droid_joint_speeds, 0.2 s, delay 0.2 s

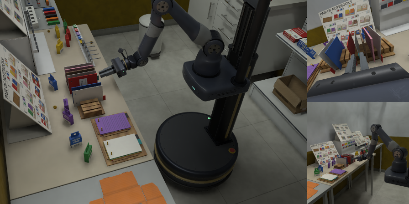R joints 17 57 104 -20 -57 7, 633 -106 83, 97 1 -26, 1 -100 0, 14. Torso joints 507. Base. Camera 961 1247 1182, -31 -66 -68, -93 37 7

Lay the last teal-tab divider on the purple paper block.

[-0.05, 0.06, -0.25, 0.01, 0.18, 0.06, 0.87, 0.000, 0.000, 0.000, 0.00]
